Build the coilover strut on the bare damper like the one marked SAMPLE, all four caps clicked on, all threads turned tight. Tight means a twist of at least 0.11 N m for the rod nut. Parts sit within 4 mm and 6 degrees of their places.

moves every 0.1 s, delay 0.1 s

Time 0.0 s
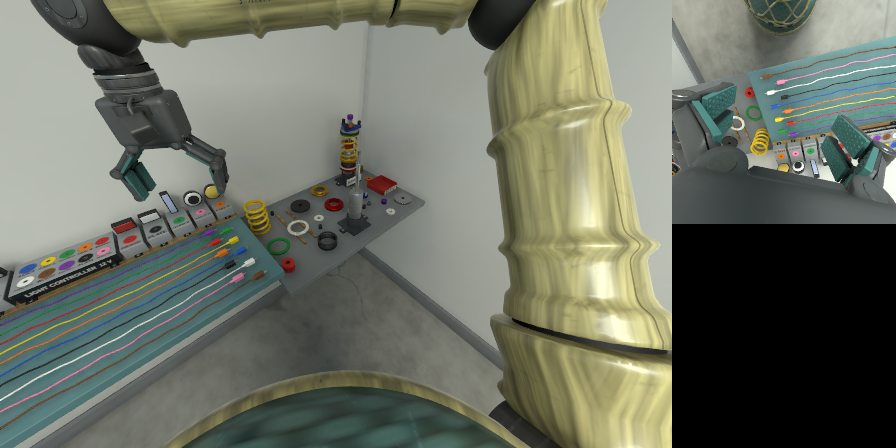C542 R435555334500600499402500481112e554493345

hold
B504500506
B514500520
R498501501 B522501533
B523501534
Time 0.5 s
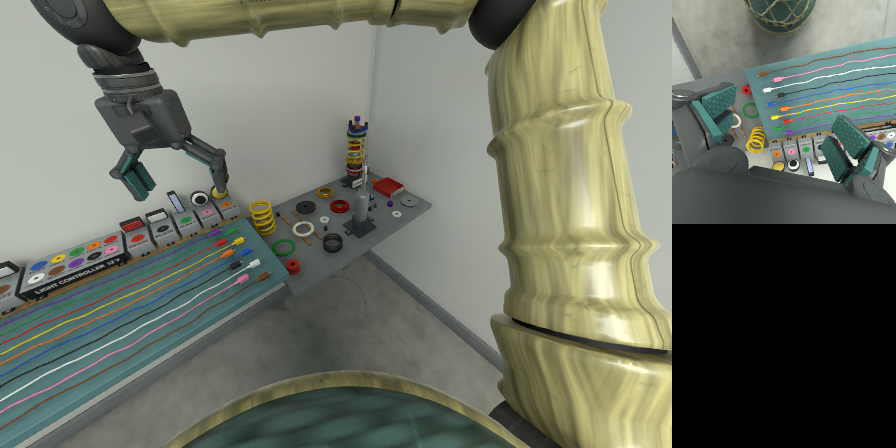C542 R435555334500600499402500481112e556493343

B515500522
R502498497
hold
hold
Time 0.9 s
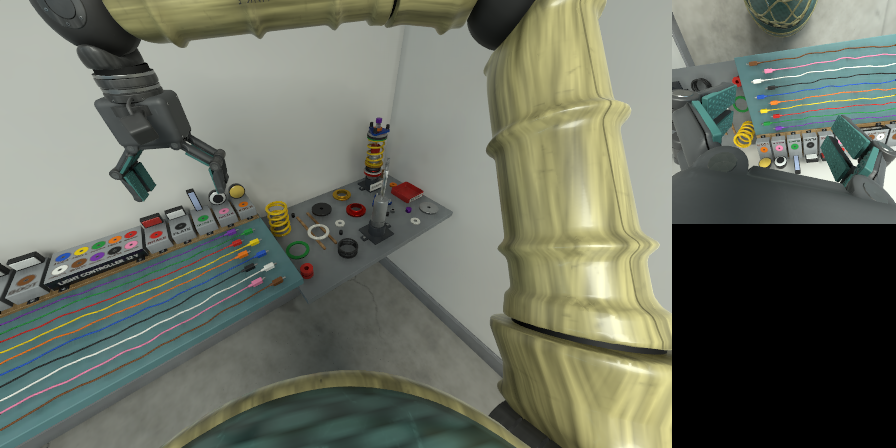C542 R435555334500600499402500481112e554493345

R499501502
hold
hold
hold
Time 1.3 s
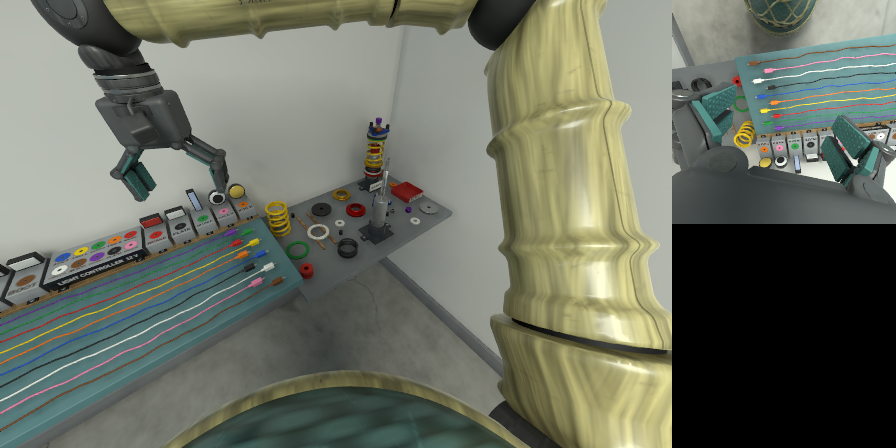C542 R435555334500600499402500481112e554493345

hold
hold
hold
R500500501
R502499509499503500500
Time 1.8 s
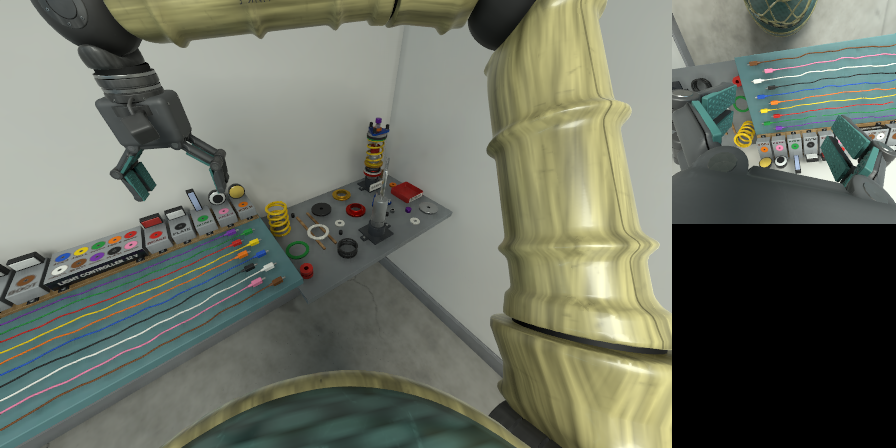C542 R435555334500600499402500481112e554493345

R506496524497508501500e510502502
R511494540495514502500e517503502
R517493555493519503500e524506503
R525493569492524504500e529509504
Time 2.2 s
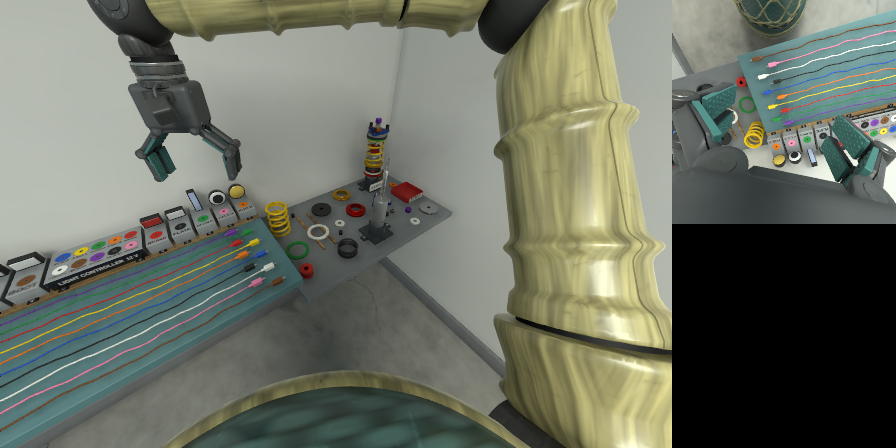C542 R438553347498600493400497497112e558494346

R536493582491528505500e534510504
R547493590490530505500e538511503
R559495595490532506500e540513502
R570498595490533506500e542515501
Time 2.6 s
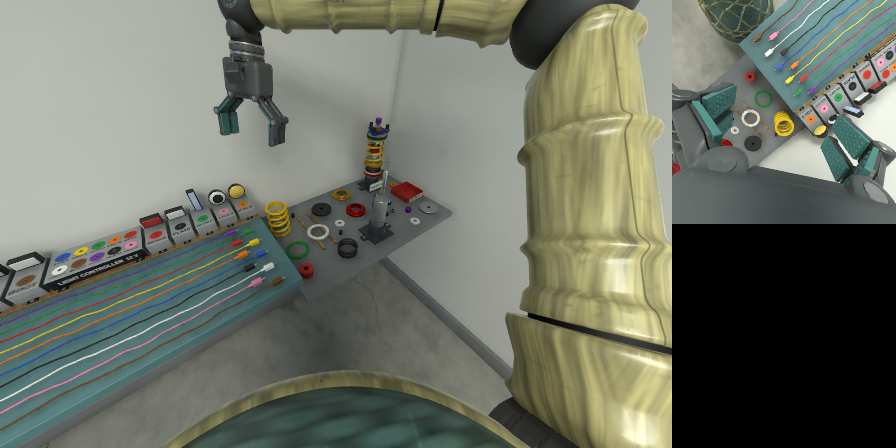C542 R453550379487598483406493534112e573499348

R579501592490533506500e542515499
R585503585491532506500e540515498
R586505574493530506500e538515496
R583507562494527505500e535514495
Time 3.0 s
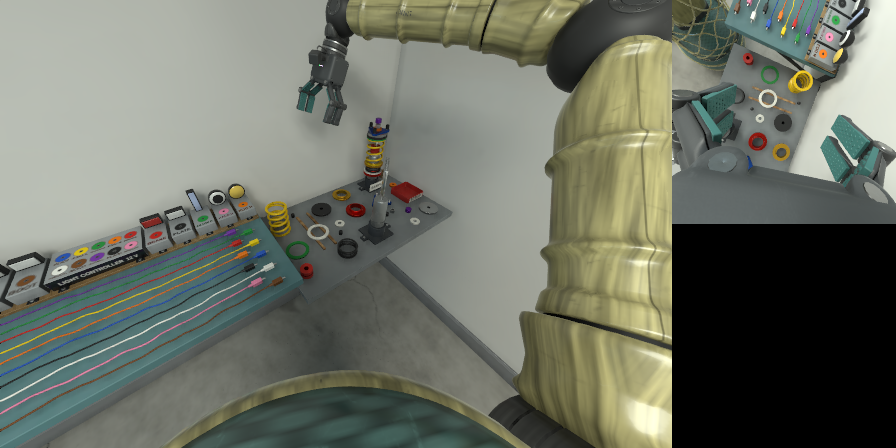C542 R491551423465591479439496579112e590506348

R575507549495523504500e529512495
R562506537496518503500e523510495
R545505525498513502500e516507496
R525502513499508501500e509503497
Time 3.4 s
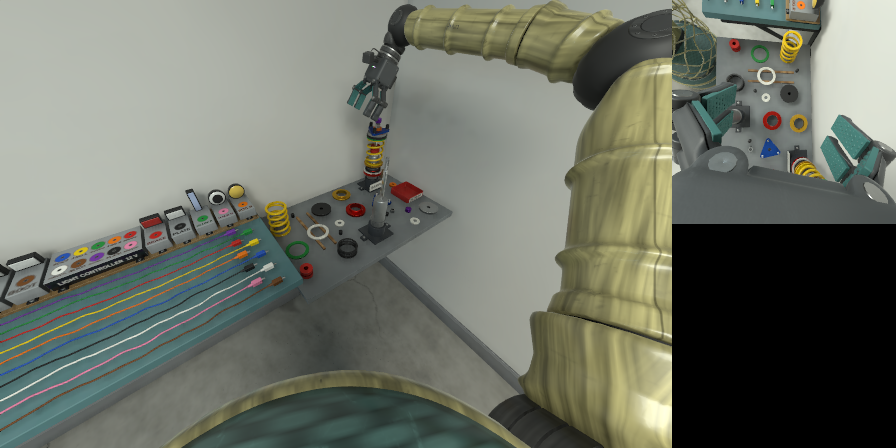C542 R522554443453587484468500595112e603512346

R509500504e503500498
hold
hold
hold
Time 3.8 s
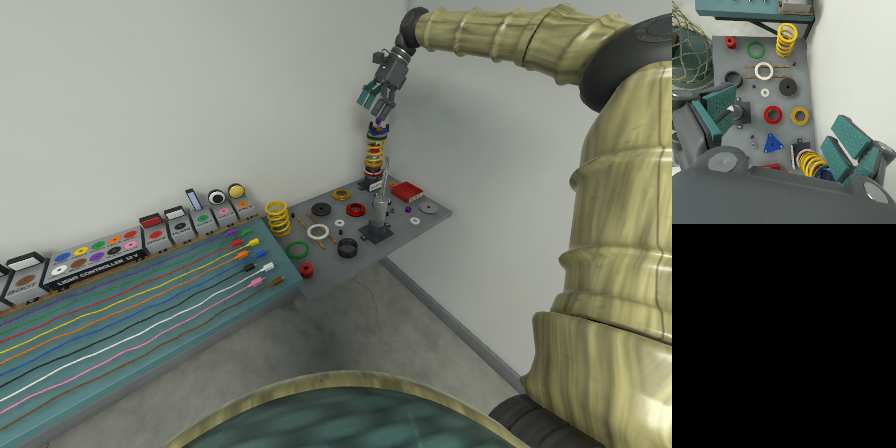C542 R527554446452586486472500596112e606513346

hold
R498500499
hold
hold
hold
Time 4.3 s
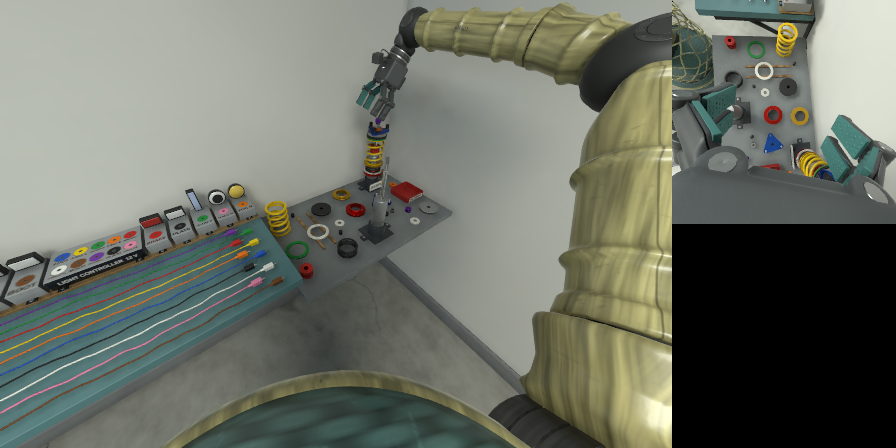C542 R526555446452587486472500596112e606513346

R499504500500500501490
R499511499500500503500e511514504
R499528499499500505500e522533508
R500545500498500506500e525543510
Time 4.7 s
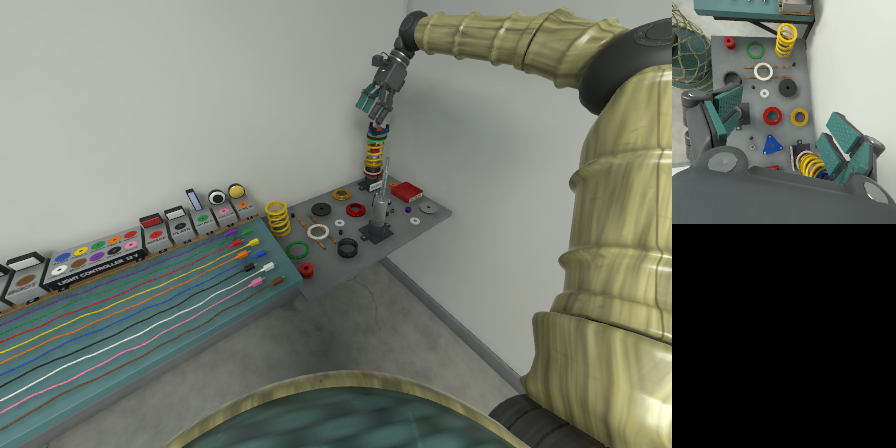C542 R526557446451586486472500596102e608515346

R500557501497500508500e522541508
R499558500498500508500
R498548498498500507500
R499537498499500505500e512528504
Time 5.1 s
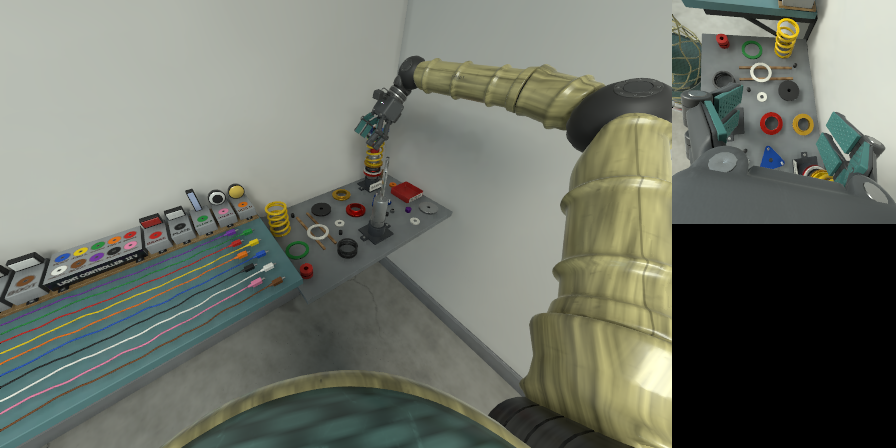C542 R526577445443580483472500596102e617532350

R499528499499500504500e510527503
R500525499499500503500e507522503
R499535499499500505500
R498549499498501507500
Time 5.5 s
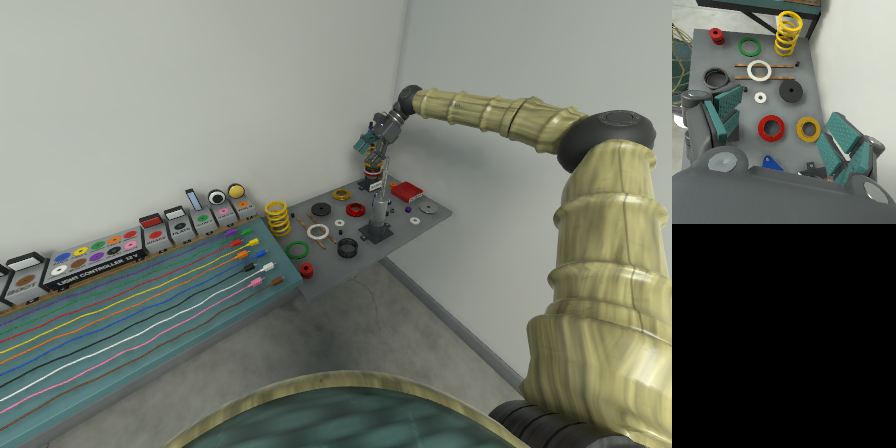C542 R525594445437575482472500596102e621544351

R499560500498501508500
R499561500498500508500
R499556499498500506500e504545505
R499548499499500504500e503540503
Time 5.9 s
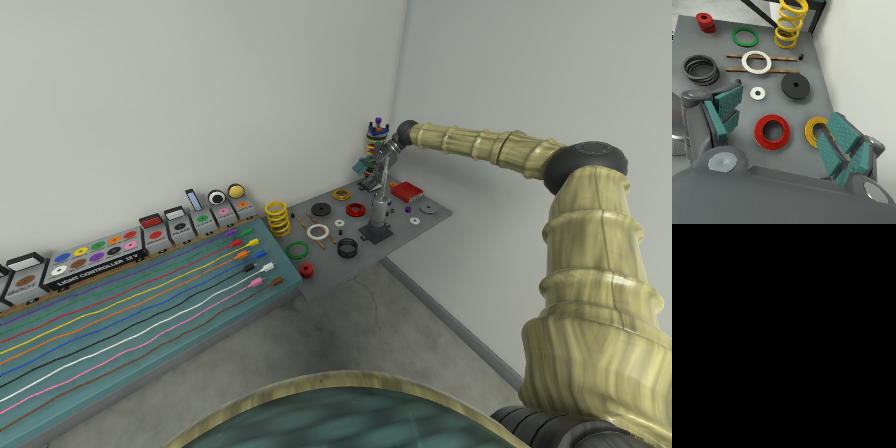C542 R525618445429567480473500596102e624559353

R500535499e503529500
R499520499500501501500e502522501
R499507499
R499502499500500500500
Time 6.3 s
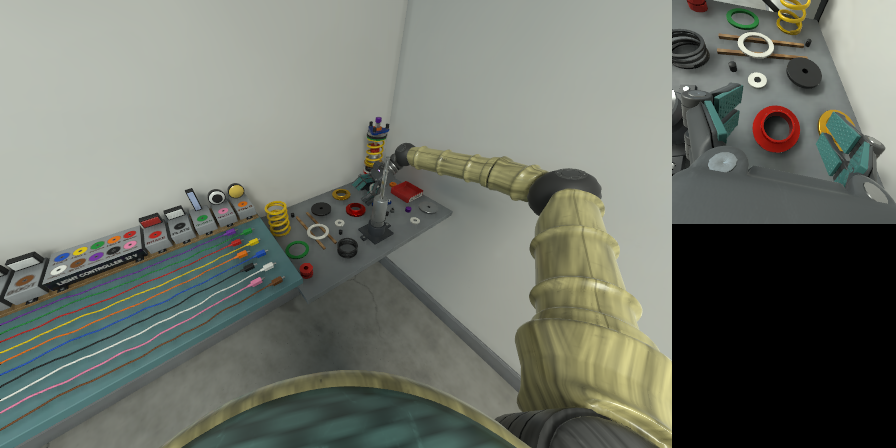C542 R525635445426564479473500596102e625574354

hold
R499499500
hold
hold
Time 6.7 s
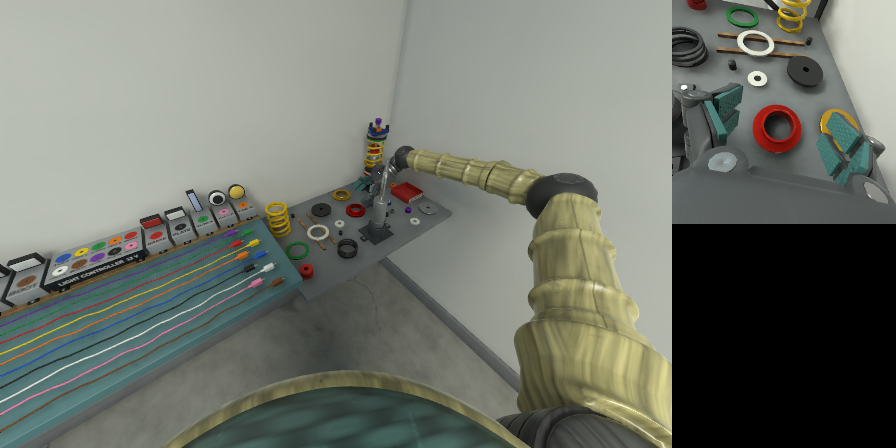C542 R525636445426564479473500596102e625575354

R500499500
hold
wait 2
R492509498
R485519497
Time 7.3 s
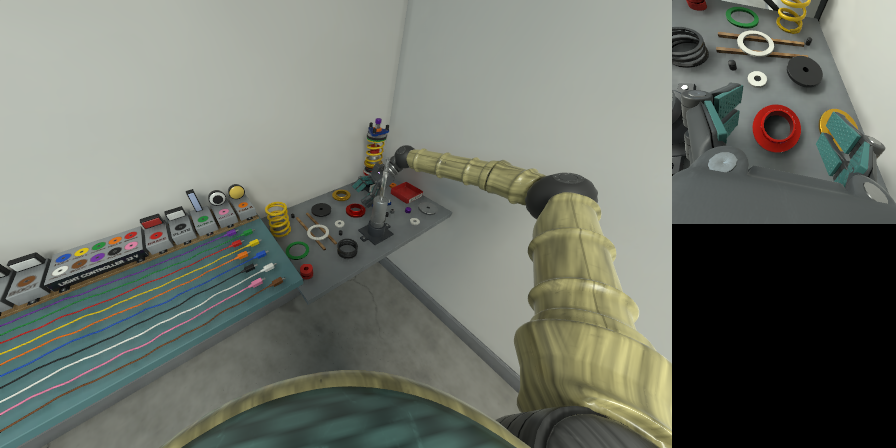C542 R525636445426564479473500596102e625575354

R485526497
R490527498
R495521498
R498513499
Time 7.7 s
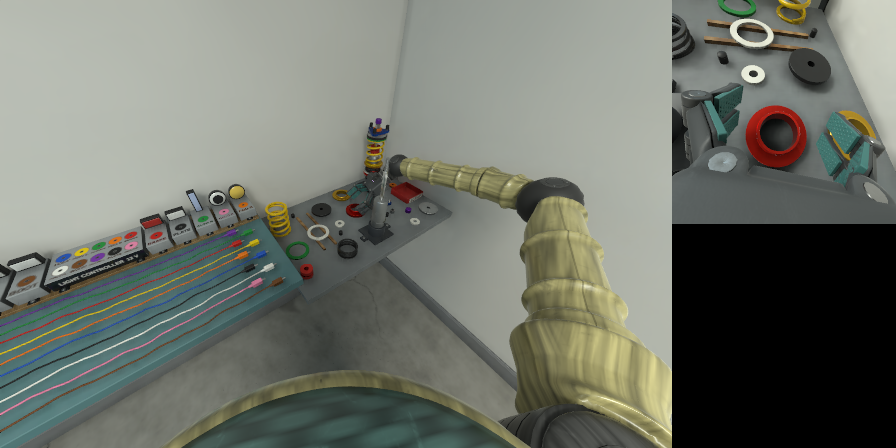C542 R520646444426564479473500596102e622579356

R499506500
hold
hold
hold
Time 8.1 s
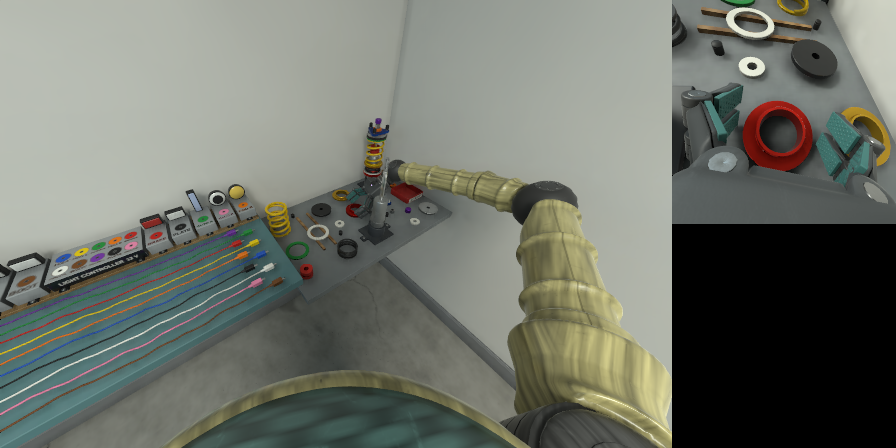C542 R519650444426564479473500596102e621581357

R500499499500500500473
hold
hold
hold
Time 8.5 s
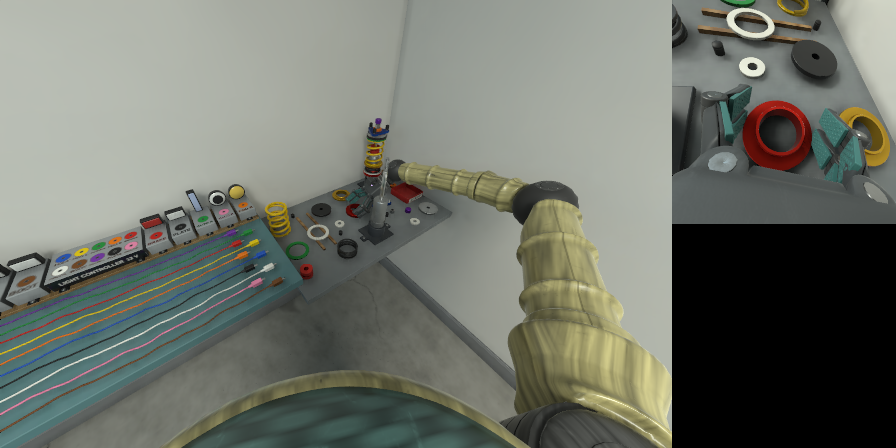C542 R519649444426564479473500596087e621581356

R499492500
R499479500
R499463500500502500500
R500452500500506500500
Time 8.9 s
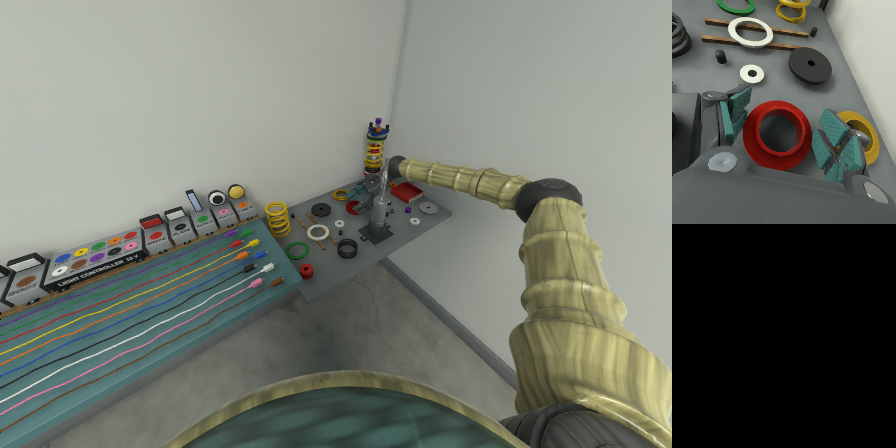C542 R519643444426564480473500596086e622579356

R500444500500509500500
R500440500500510500500
R500438500500512500500
R501438498500512500500e516467483
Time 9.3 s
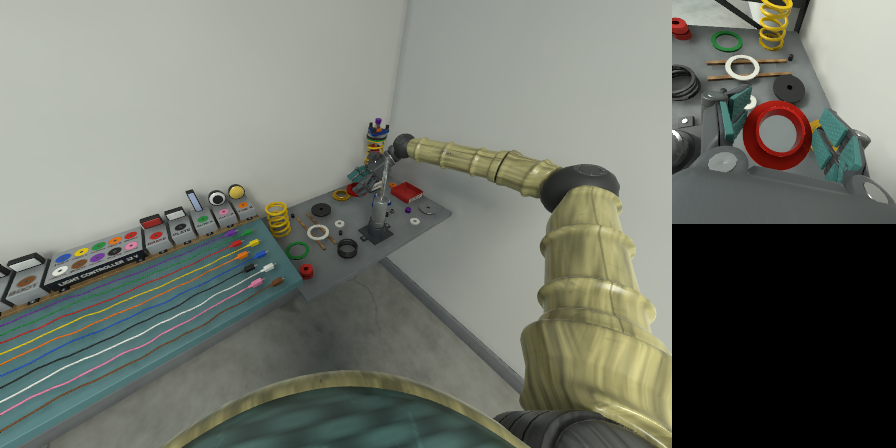C542 R519619444424564490487500599086e628568352

R503439493501512501500
R506440489500513500500
R508445485500512500500
R509453482500510500500
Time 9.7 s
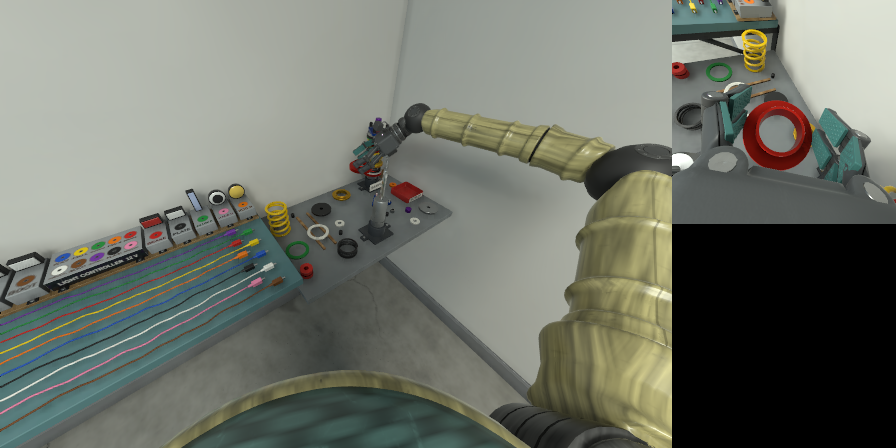C542 R521592441424564506507500600086e636554343

R509465483500508500500
R506478487500505500500
R506483488500505501500
R508479484500506500500
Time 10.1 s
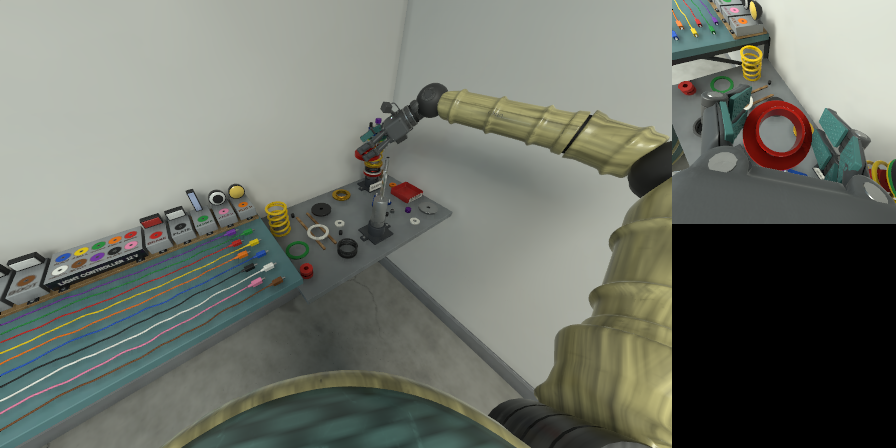C542 R524579435425564514518500598086e644547334

R514471474500508500500
R518465465500510500500
R520470461500511500500
R520482462500510500500
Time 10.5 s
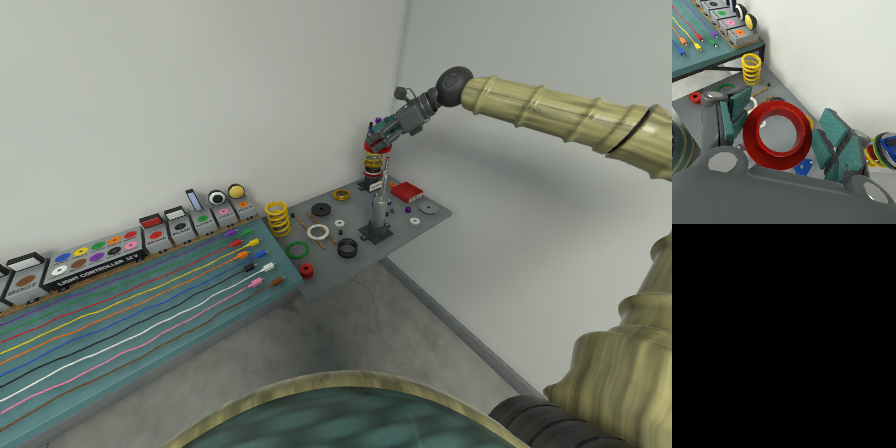C542 R532566422427564525533499595086e653544322

R515499472499507500500
R507514485
R502530495
R500543499
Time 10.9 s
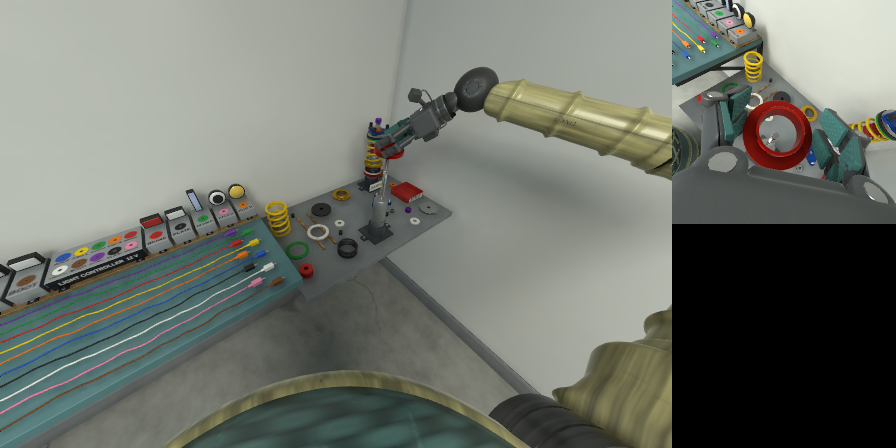C542 R537568411430564531541500591086e662546310

R500550500
R500553500
R500550500
R500545499
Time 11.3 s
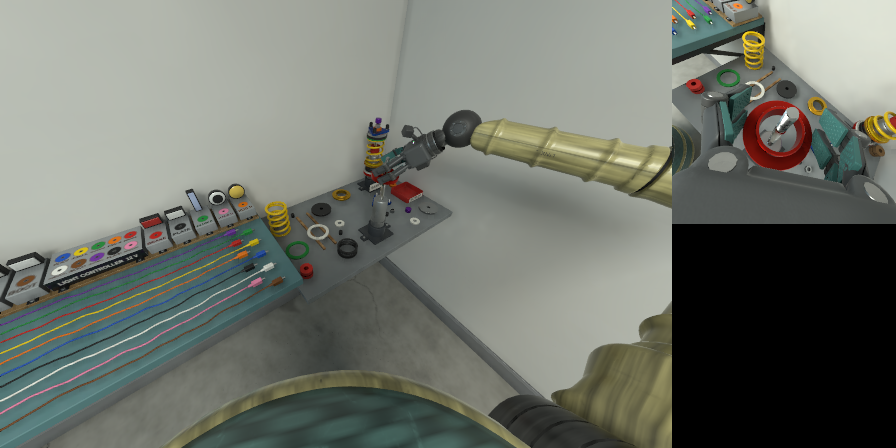C542 R537590411430564531540500591086e663553310

R499535499
R499523499
R500512499
hold
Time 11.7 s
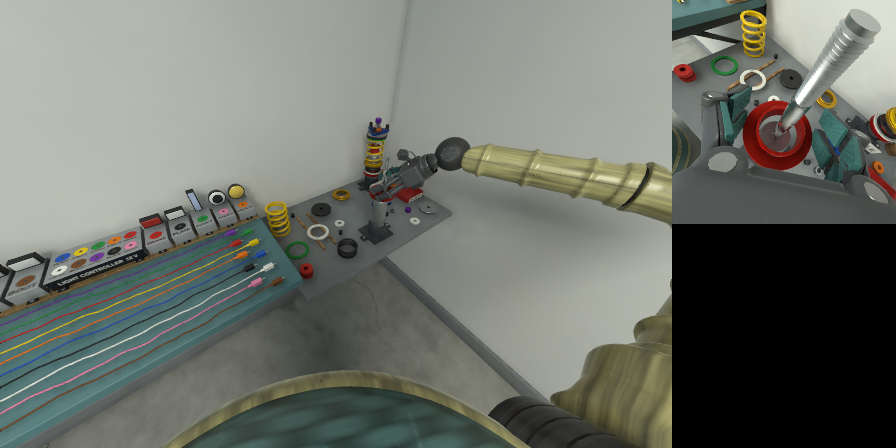C542 R537604411430564531540500591086e664557311

hold
R499499500
R499499500
R499500500
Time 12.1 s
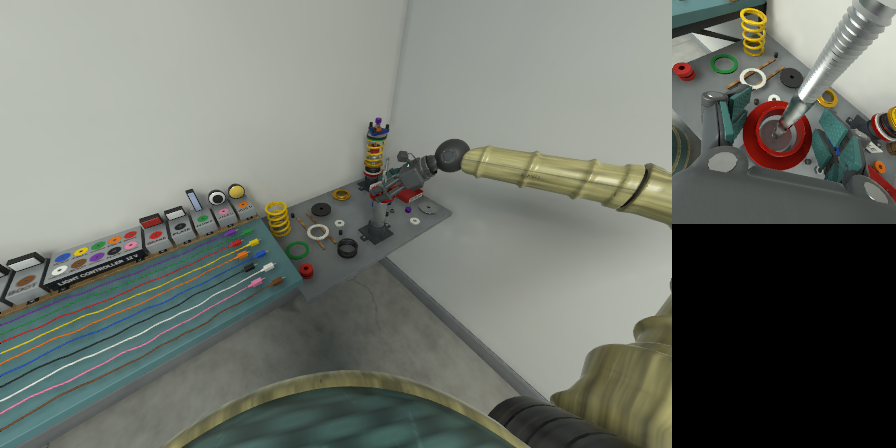C542 R537605411430564531541500591086e664557311

R499502499
R499505499
R499508500
R499516500
